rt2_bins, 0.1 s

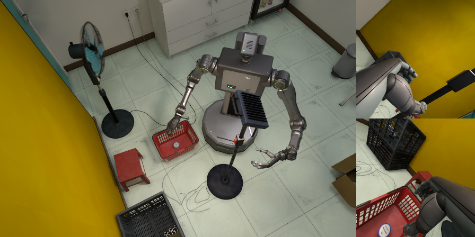R 354 -487 404, 13 -5 -99, 93 -34 14, 94, tips 18 0 148, 25 111 149, 5 112 149, -15 113 145, -33 114 127. L 578 233 892, -8 -100 0, -100 8 0, 75, tips 18 -9 148, 25 -102 149, 4 -102 149, -15 -103 145, -33 -105 130. Camera 1272 26 2496, -44 -22 -87, -32 94 -7

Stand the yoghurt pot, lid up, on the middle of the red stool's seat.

0 128 128 121 128 128 128 45 128 128 128 128 128 128 128 128 128 128 128 128 128 128 128 128 128 121 128 128 128 86 128 128 128 128 128 128 128 128 128 128 128 128 128 128 128
